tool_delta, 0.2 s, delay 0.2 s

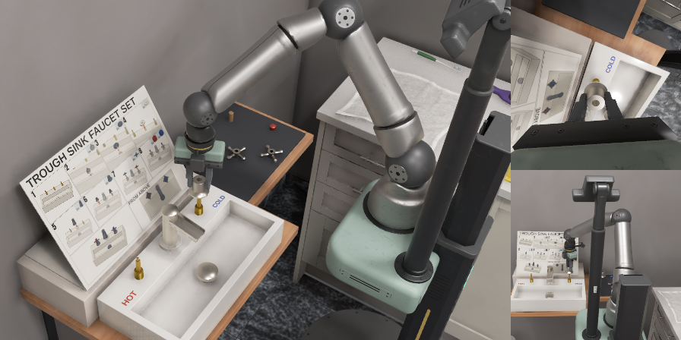R -51 1190 1197, 0 100 0, 100 0 -10, 32. Camera 1382, 5 69 72, 100 -7 0

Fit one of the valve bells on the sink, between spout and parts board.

R500500516500500500490
